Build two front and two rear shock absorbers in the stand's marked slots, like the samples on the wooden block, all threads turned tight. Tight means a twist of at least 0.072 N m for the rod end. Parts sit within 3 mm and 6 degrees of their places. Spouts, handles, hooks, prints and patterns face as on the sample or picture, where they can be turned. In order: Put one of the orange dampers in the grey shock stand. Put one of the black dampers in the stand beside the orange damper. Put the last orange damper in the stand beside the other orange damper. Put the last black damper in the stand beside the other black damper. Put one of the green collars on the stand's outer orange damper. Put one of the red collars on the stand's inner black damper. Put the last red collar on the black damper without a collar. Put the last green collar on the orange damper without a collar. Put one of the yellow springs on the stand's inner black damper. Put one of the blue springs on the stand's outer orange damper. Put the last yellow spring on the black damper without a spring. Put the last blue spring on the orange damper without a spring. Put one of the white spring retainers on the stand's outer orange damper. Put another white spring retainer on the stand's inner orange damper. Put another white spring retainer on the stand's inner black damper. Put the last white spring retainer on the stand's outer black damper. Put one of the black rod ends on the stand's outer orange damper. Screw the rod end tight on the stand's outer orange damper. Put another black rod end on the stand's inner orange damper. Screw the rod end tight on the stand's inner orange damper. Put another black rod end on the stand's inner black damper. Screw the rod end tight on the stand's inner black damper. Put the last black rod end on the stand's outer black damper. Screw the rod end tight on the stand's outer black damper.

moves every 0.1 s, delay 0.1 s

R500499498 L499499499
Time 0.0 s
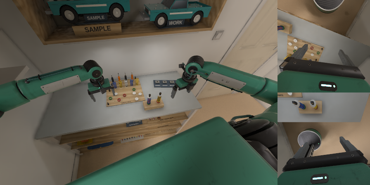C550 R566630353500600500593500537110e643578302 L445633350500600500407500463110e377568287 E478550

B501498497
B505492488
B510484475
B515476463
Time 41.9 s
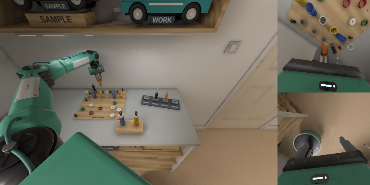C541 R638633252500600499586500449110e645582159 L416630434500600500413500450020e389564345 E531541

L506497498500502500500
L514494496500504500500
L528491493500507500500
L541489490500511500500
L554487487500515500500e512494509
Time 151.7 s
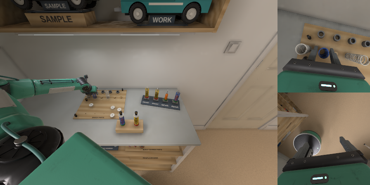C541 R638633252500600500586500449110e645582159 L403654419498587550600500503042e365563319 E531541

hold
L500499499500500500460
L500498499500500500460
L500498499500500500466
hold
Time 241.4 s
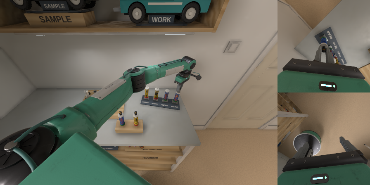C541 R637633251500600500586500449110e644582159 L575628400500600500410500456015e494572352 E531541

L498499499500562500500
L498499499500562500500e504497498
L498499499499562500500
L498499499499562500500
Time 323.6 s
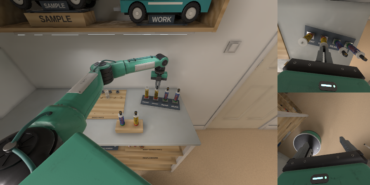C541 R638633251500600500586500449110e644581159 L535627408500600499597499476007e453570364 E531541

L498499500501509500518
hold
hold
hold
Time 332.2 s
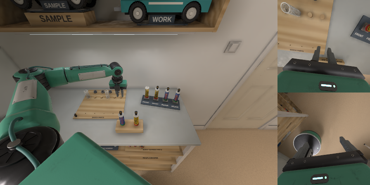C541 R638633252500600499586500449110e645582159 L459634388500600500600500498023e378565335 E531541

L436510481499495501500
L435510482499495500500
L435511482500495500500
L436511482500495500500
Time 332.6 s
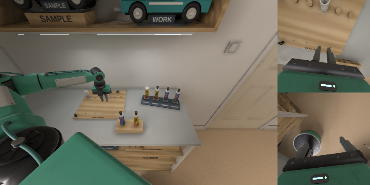C541 R638633252500600500586500449110e645582159 L431639380500600500600500505022e363561316 E531541

L436511482500496500500
L436510482500496500500
L437510482500495501500e484489461
L442509484500495501500
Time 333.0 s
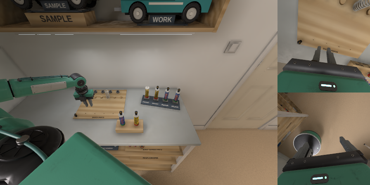C541 R638633252500600499586500449110e645582159 L405644373500600500599500512022e355555299 E531541

L450508486500496500500
L461508488500497500500
L473508492
L485509496
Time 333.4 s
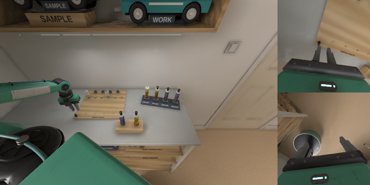C541 R638633252500600500586500449110e645582160 L385648368500600500598500517022e352552290 E531541

L494509498
L500506499
L500503499
hold
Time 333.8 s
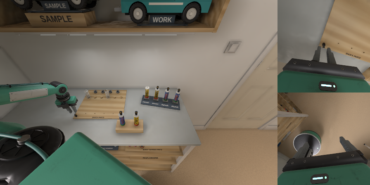C541 R638633252500600499586500449110e645582159 L383651367500600500598500517022e353552291 E531541

L500500499500499500500
hold
L500499499
hold
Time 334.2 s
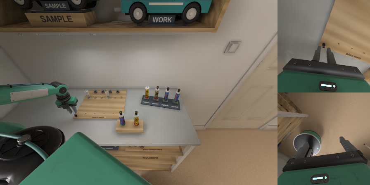C541 R638633252500600499586500449110e645582159 L383652367500600499598500518022e353552291 E531541

hold
L501499499
L501499498
hold
L500499499
hold
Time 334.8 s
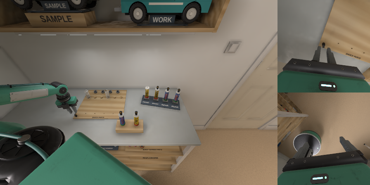C541 R638633252500600499586500449110e645582160 L383652367500600500598500518022e353552291 E531541

hold
L500506499
L499513499
L499517499
L500516499
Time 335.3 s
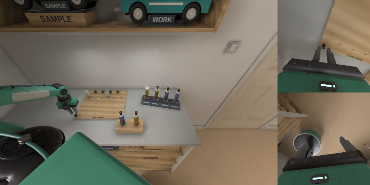C541 R638633252500600499586500449110e645582160 L383656367500600499598500518022e353553293 E531541

L500511499501500500500
L500505499
hold
hold
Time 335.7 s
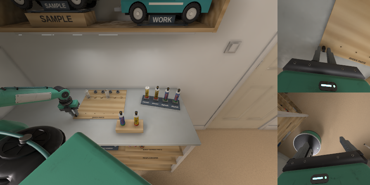C541 R638633252500600500586500449110e645582159 L383660367500600500598500518022e354553295 E531541

L500499499500500500478
hold
hold
hold
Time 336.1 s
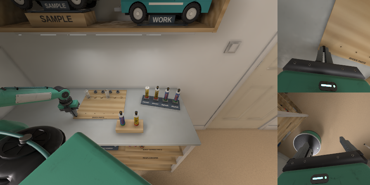C541 R638633252500600499586500449110e645582159 L383660367500600500598500518007e354553295 E531541

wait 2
L501493500
L504487501500499500500e498501494
L513485503500495500500
L525486508500491500500
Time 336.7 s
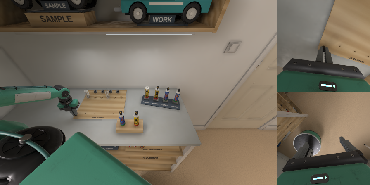C541 R638632252500600499586500449110e645582159 L384656367500600500598500520007e353553294 E531541

L540486513500486500500
L551485517500483500500
L557483519500481500500
L559483519500480500500
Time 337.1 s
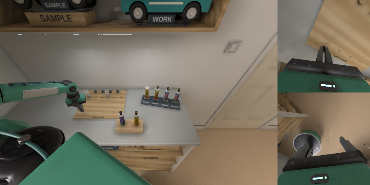C541 R638632252500600499586500449110e645582160 L402650373500600500592500540007e357557304 E531541

L560483519500479500500
L561482520500479500500
L560482520500479500500
L560482520500479500500e530510544
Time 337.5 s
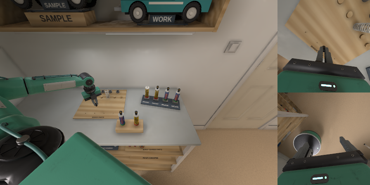C541 R638632252500600499586500449110e645582159 L427643382500600500576500565007e366563321 E531541

L560483520500479500500e534507543
L561482520501479500500
L560483519501479500500
L560482520501479500500
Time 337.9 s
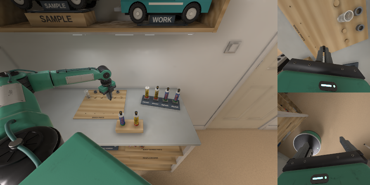C541 R638633252500600499586500449110e645582159 L453636391499600500552500585007e381566338 E531541

L560482520500479499500
L560482520500479499500e551499535
L560482520500479500500e554498532
L560482520501479500500e557499529
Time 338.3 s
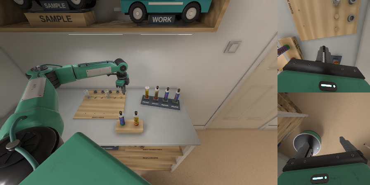C541 R638632252500600499586500449110e645582159 L478628400500600500524500597007e402566353 E531541

L559482520501479500500e558497525
L557483519501480500500
L552484517501482500500
L544487514500485499500
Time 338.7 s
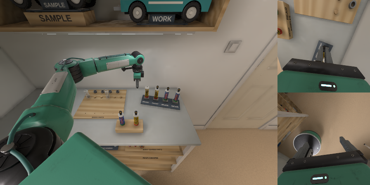C541 R638632251500600499586500449110e644581159 L503621408499600500494500600007e425564361 E531541

L532493511500489499500
L522498507501492500500
L511503504501495500500
L504506501
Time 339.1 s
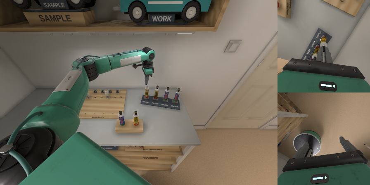C541 R638632251500600500586500449110e644581159 L516619412499600500479500598007e437565363 E531541

L500505500
L499503499
hold
hold
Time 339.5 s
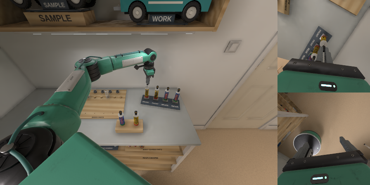C541 R638632251500600500586500449110e644581159 L517621413500600500478500598007e437565363 E531541

hold
hold
hold
L498499500
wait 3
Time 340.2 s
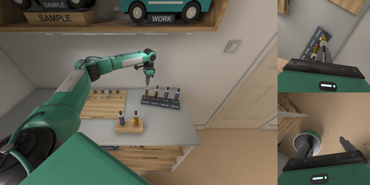C541 R638632251500600500586500449110e644581159 L516621413500600500478500598007e437565363 E531541

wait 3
L499500499
L499502499
L499504499
L499505499
L499504499
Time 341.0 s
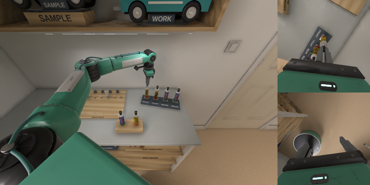C541 R638632251500600500586500449110e644581159 L516623413500600500478500598007e437566363 E531541

L499504499
L499504499
L499504499
L499504499
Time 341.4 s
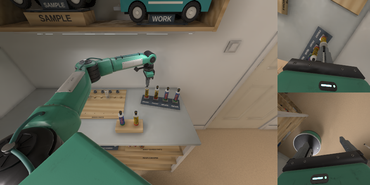C541 R638632251500600500586500449110e644581159 L516624413500600500478500598007e437567363 E531541

L499505499
L499504499
L499499499
hold
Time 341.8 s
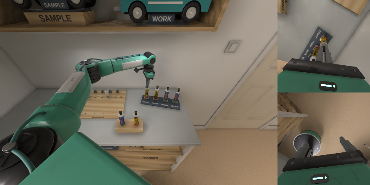C541 R638632252500600500586500449110e644581159 L516626413500600500478500598007e437568363 E531541

L499499500
hold
hold
hold
L499499500500515500500
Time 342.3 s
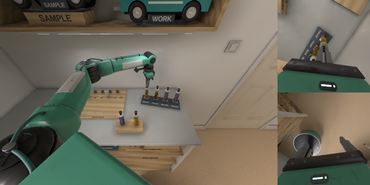C541 R638632251500600500586500449110e644581159 L516626413500600500478500598007e437568363 E531541

L499499500500532500500
L499499499500547500500
L498499499500556500500e501497500
L498499500500560500500
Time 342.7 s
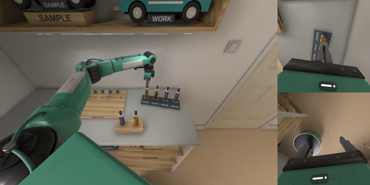C541 R638632251500600500586500449110e644581159 L516625413500600500539500592007e437567363 E531541

L498499500500562500500
L499500499501561500500
L499500499501560500500e502499500
L498500500500555500500
